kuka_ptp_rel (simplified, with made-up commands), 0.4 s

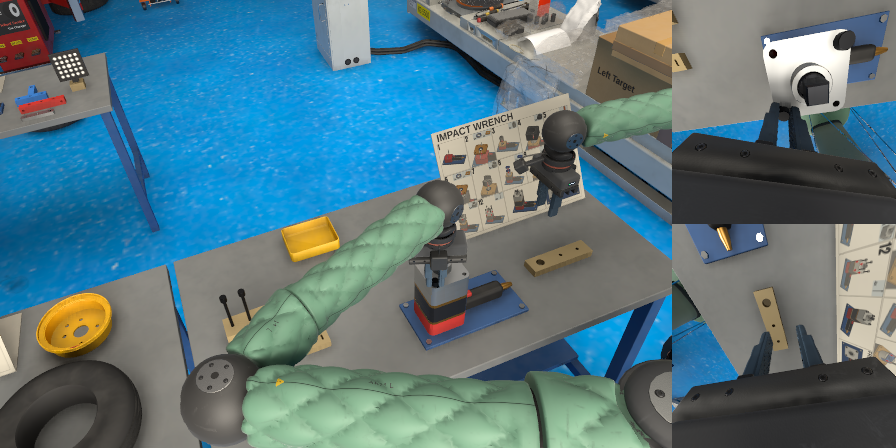R joints 83 54 -87 127 -95 91 -7, 611 -195 170, 0 0 -100, 98 -19 0, 34. L joints 87 54 -89 132 87 -90 45, 573 175 188, 1 -1 -100, -55 -84 0, 14. Torso joints 668. Camera 3 675 1035, 66 -33 -67, -52 -85 -9

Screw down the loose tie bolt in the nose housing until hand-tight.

R: PTP_REL {A1 -0.11, A2 -0.01, A3 -0.49, A4 -0.05, A5 -0.39, A6 -0.42, A7 -0.02}
L: PTP_REL {A1 0.29, A2 -0.07, A3 -1.00, A4 -0.11, A5 -0.27, A6 0.68, A7 -46.91}
L: GRIP(6.4)
SET_torso({t1 4.9})
